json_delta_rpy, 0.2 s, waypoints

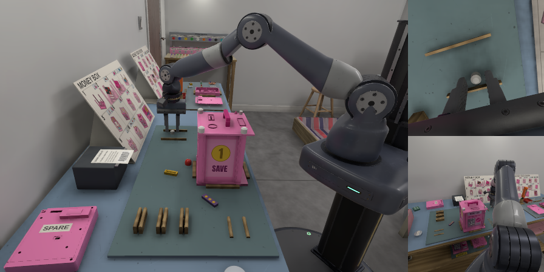R 406 -527 30, 0 0 -100, 86 -51 0, 31. Base. Camera 797 305 443, -49 -75 -44, -84 53 4

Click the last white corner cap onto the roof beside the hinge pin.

{"arm": {"position": {"x": 0.2, "y": 0.2, "z": -8.9}, "rotation": {"roll": 0.1, "pitch": 0.0, "yaw": 0.0}}, "base": {"forward": -0.1, "left": 0.0, "turn_left": 0.0}}
